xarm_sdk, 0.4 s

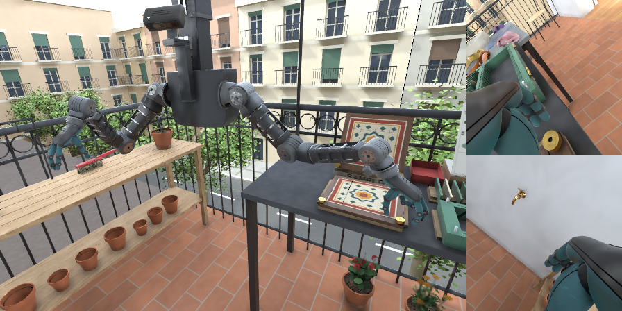R 557 -244 213, 0 0 -100, 100 0 0, 96, tips 15 -12 123, 21 106 124, 4 106 125, -13 107 122. L 216 878 51, -1 0 -100, -19 -98 0, 58, tips 15 -11 125, 24 -83 126, 7 -84 126, -10 -40 66. Base. Camera 1009 719 533, -82 -45 -36, -46 89 -6
right.set_servo_cartesian([556.8, -243.5, 213.4, 180.0, 0.0, 90.0])
right.set_gripper_position(850)
right.move_thumb(15.0, -12.0, 123.1)
right.move_index(21.1, 105.6, 124.2)
right.move_middle(4.0, 106.3, 125.3)
right.move_ring(-12.5, 106.7, 121.6)
left.set_servo_cartesian([215.8, 877.9, 50.8, 179.8, 0.5, -11.2])
left.set_gripper_position(515)
left.move_thumb(14.8, -10.5, 124.6)
left.move_index(24.1, -83.4, 125.6)
left.move_middle(6.7, -84.1, 125.5)
left.move_ring(-10.1, -40.2, 65.9)
base.move(0.0, 0.0, 0.0)

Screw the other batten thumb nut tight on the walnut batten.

right.set_servo_cartesian([556.8, -243.1, 213.4, 180.0, 0.0, 90.0])
left.set_servo_cartesian([206.2, 841.7, 119.5, 179.8, 0.6, -11.1])
left.set_gripper_position(530)
left.move_thumb(14.7, -9.8, 124.6)
left.move_index(24.0, -83.9, 125.6)
left.move_middle(6.7, -84.6, 125.5)
left.move_ring(-10.1, -40.2, 66.0)
